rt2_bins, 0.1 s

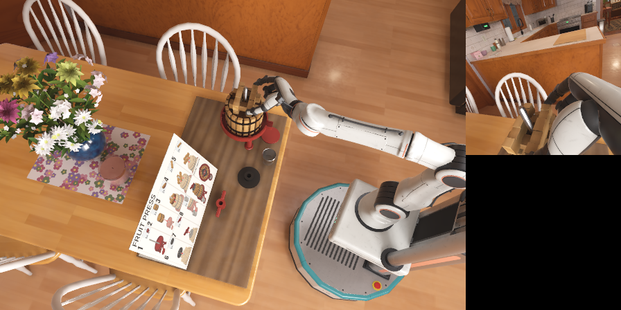R 687 -74 1043, 74 17 -64, 24 -97 1, 72, tips 21 3 177, 21 128 178, 9 64 89, -15 61 79, -31 59 72. Base. Camera 429 574 2086, 19 -35 -92, -88 -47 0

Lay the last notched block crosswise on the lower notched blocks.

0 128 128 128 128 128 128 148 128 121 128 128 134 128 128 128 128 128 128 128 128 128 128 128 128 128
